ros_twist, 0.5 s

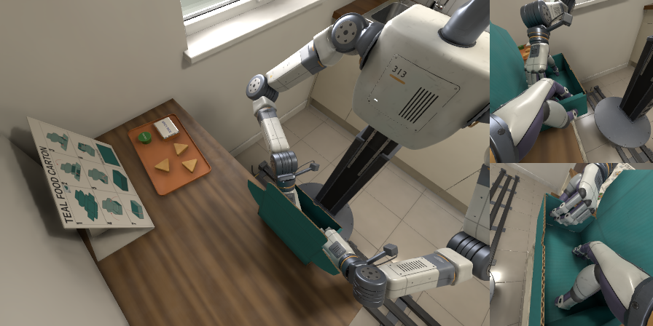R 422 -32 896, -2 5 -100, 51 86 4, 96, tips 16 -10 122, 21 106 124, 5 107 126, -13 107 122, -29 105 102. L 385 116 927, -44 -7 -89, 4 99 -10, 5, tips 15 -40 122, 21 -60 125, 4 -60 125, -12 -59 121, -27 -59 109. Base. Camera 777 64 1724, -39 -37 -84, -74 68 4

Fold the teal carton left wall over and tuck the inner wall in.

right_twist: {linear: {x: 0.000, y: 0.000, z: 0.000}, angular: {x: 0.00, y: 0.00, z: 0.00}}
right_gripper: {position: 0.086}
right_thumb: {thumb_x: 0.000, thumb_y: 0.000, thumb_z: 0.000}
right_index: {index_x: 0.000, index_y: 0.000, index_z: 0.000}
right_middle: {middle_x: -0.002, middle_y: 0.001, middle_z: -0.002}
right_ring: {ring_x: 0.000, ring_y: 0.000, ring_z: 0.000}
right_little: {little_x: 0.000, little_y: 0.000, little_z: 0.000}
left_twist: {linear: {x: -0.002, y: 0.001, z: -0.048}, angular: {x: 0.00, y: 0.00, z: 0.00}}
left_gripper: {position: 0.000}
left_thumb: {thumb_x: -0.001, thumb_y: 0.006, thumb_z: 0.003}
left_index: {index_x: 0.000, index_y: -0.002, index_z: 0.000}
left_middle: {middle_x: 0.000, middle_y: -0.002, middle_z: 0.000}
left_ring: {ring_x: 0.000, ring_y: 0.000, ring_z: 0.000}
left_little: {little_x: 0.000, little_y: 0.000, little_z: 0.000}
cmd_vel: {linear: {x: 0.000, y: 0.000}, angular: {z: 0.000}}
